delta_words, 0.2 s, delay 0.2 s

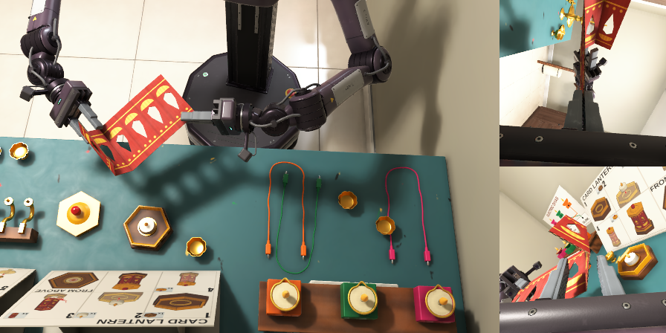R -349 1033 512, 65 0 -76, -55 69 -47, 36. L -128 1009 539, -99 15 9, -16 -98 -13, 1. Camera 2035, 2 92 38, 100 -2 0

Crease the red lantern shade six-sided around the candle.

R right 9 up 10 away 7 tipaway 17 tipright 21 L left 5 up 2 near 4 tipnear 4 tipleft 5 close 1
